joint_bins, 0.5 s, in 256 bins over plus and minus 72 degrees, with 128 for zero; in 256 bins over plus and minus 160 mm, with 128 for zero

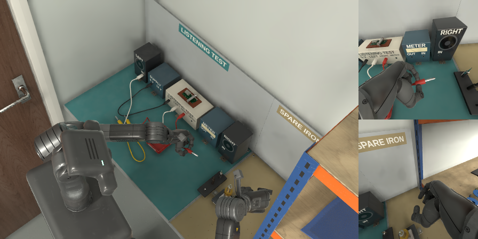R joints 34 30 -40 112 12 -76 97, 538 -112 1002, 37 53 -76, 82 -57 0, 10, tips 18 29 107, 18 65 108, 6 43 74, -10 40 66, -22 39 60. L joints 15 36 -31 106 18 -63 77, 479 196 851, 15 -45 -88, -87 -48 10, 2, tips 17 -34 106, 21 -57 108, 6 -45 61, -11 -44 55, -22 -43 50. Torso joints 377. Base. Camera -63 -465 2311, 34 46 -82, 85 -53 5

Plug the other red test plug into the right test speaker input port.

128 128 128 128 128 128 128 28 128 128 128 128 128 128 128 128 128 128 128 128 128 128 128 136 105 131 123 107 98 163 0 128 129 128 127 127 128 128 128 129 128 128 129 128 129 129 127 128 128 128
